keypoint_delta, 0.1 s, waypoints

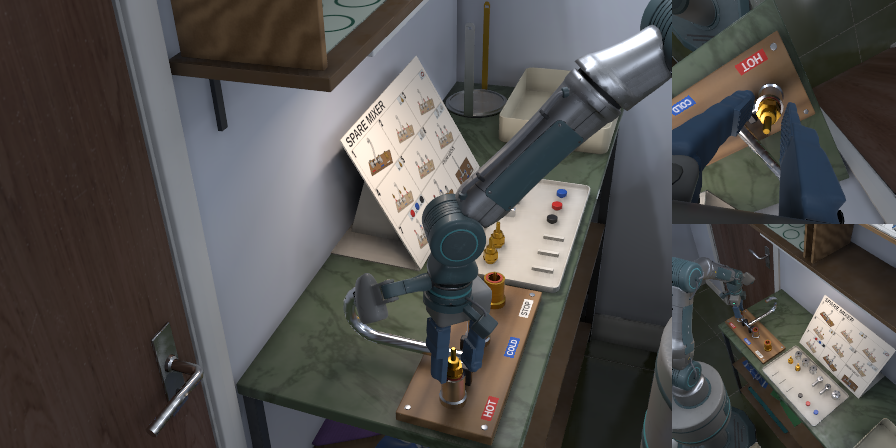R 96 836 861, -6 100 -2, -93 -6 -36, 38. Base. Camera 924, -4 55 84, 100 8 0

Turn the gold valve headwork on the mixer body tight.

R503500496488501518523501470 B500500500
